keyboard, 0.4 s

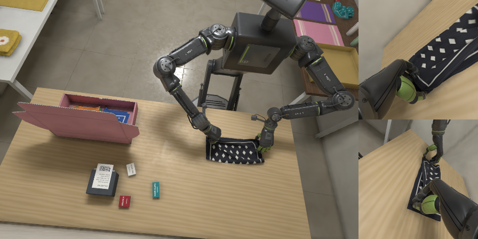R 283 1043 394, -2 100 0, 99 2 -17, 0, tips 14 39 125, 21 50 125, 4 48 126, -12 47 122, -28 49 109. L 564 1066 358, 0 100 1, 9 -1 100, 45, tips 16 -17 124, 21 -77 125, 4 -76 125, -12 -71 122, -27 -73 109. Base. Camera 1082, 9 90 42, 100 -10 0

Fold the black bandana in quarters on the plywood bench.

R> a2 f13 s2 L> x1
